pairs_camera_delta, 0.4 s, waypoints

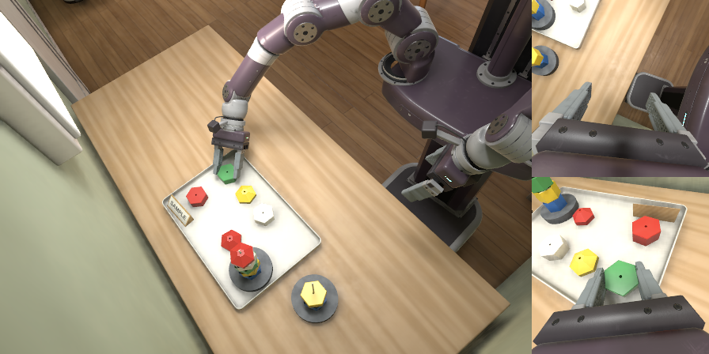R -112 -15 1068, -14 97 21, -94 -20 28, 51. L 325 0 771, -24 28 93, 63 -69 37, 94. Base. Camera 923, -14 -49 -86

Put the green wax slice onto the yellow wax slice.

R: position x=+35 y=+14 z=-119 rotation rx=-1.2 ry=-2.7 rz=-4.5 grip=-6 | L: position x=+0 y=+0 z=+0 | base forward=+0 left=+0 turn_left=+0.0
